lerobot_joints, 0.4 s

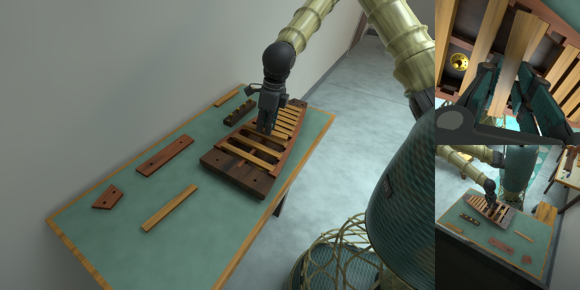R joints 139 49 47 134 -70 -68 82, 520 -186 103, 1 0 -100, -21 -98 -1, 23. Torso joints 475. Base. Camera 492 467 587, 22 -71 -67, -96 -29 0
{"j1.pos": 139.0, "j2.pos": 48.9, "j3.pos": 46.9, "j4.pos": 134.2, "j5.pos": -69.7, "j6.pos": -67.9, "j7.pos": 81.9, "grip.pos": 21, "t1.pos": 474.8, "forward.pos": 0.0, "left.pos": 0.0, "turn_left.pos": 0.0}

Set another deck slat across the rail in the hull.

{"j1.pos": 141.6, "j2.pos": 54.3, "j3.pos": 42.4, "j4.pos": 136.5, "j5.pos": -72.4, "j6.pos": -69.5, "j7.pos": 87.2, "grip.pos": 1, "t1.pos": 474.5, "forward.pos": 0.1, "left.pos": 0.1, "turn_left.pos": 0.0}
